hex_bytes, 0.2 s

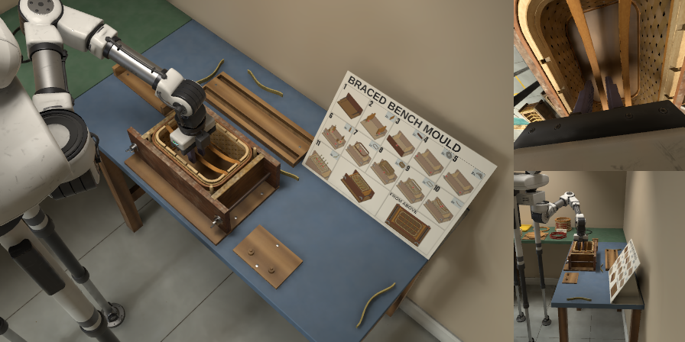R -163 1157 798, -1 100 -1, 68 1 73, 22. Base. Camera 1264, 0 84 54, 100 1 0

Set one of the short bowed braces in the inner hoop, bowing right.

805805722800800800CC4800800800
